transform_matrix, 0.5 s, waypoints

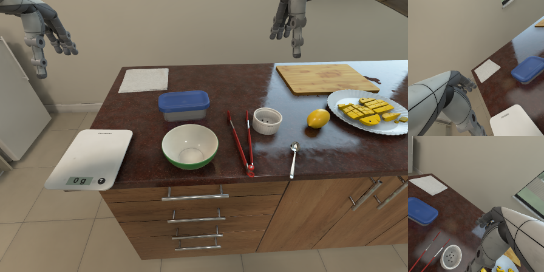R 638 -223 282, 0 0 -100, 100 0 0, 104, tips 9 -10 133, 25 112 135, 7 113 135, -11 113 131. L 608 292 264, 0 0 -100, -100 0 0, 104, tips 9 10 133, 25 -112 135, 6 -113 135, -11 -113 131. Camera 138 -4 455, 73 -4 -68, -6 -100 0
right matrix: 0.000 1.000 -0.001 0.638 1.000 0.000 0.000 -0.223 0.000 -0.001 -1.000 0.282; gripper: 0.104; thumb: 0.009 -0.010 0.133; index: 0.025 0.112 0.135; middle: 0.007 0.113 0.135; ring: -0.011 0.113 0.131
left matrix: 0.000 -1.000 -0.002 0.608 -1.000 0.000 -0.001 0.292 0.001 0.002 -1.000 0.264; gripper: 0.104; thumb: 0.009 0.010 0.133; index: 0.025 -0.112 0.135; middle: 0.006 -0.113 0.135; ring: -0.011 -0.113 0.131

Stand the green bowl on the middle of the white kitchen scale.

right matrix: 0.000 1.000 -0.001 0.638 1.000 0.000 0.000 -0.223 0.000 -0.001 -1.000 0.296
left matrix: 0.000 -1.000 -0.002 0.608 -1.000 0.000 -0.001 0.291 0.001 0.002 -1.000 0.278
